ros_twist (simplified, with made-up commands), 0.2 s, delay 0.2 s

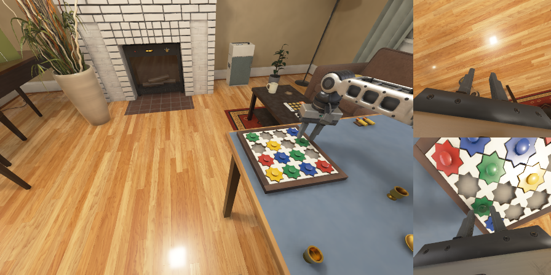R 491 -465 54, 1 0 -100, 36 93 0, 34. L 407 607 100, 0 0 -100, 84 -55 0, 34. Base. Camera 122 -15 450, 73 -13 -67, -18 -98 0

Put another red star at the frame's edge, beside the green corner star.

right_twist: {linear: {x: -0.107, y: -0.126, z: 0.157}, angular: {x: 0.00, y: 0.00, z: 0.00}}
right_gripper: {position: 0.034}
left_twist: {linear: {x: 0.000, y: 0.000, z: 0.000}, angular: {x: 0.00, y: 0.00, z: 0.00}}
left_gripper: {position: 0.034}
cmd_vel: {linear: {x: 0.000, y: 0.000}, angular: {z: 0.00}}
